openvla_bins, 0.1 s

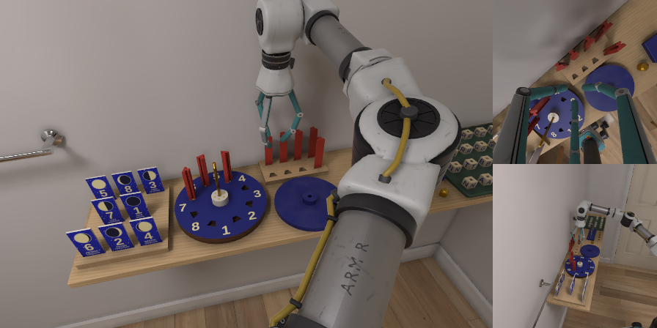R 70 -66 759, 4 72 70, 53 57 -62, 34, tips 0 -24 199, 20 12 199, -20 12 199. Base. Camera 592, -7 -77 -64

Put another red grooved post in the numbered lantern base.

139 125 130 132 151 149 49 128 128 128 128 128 128 128 128 128 128 128 128
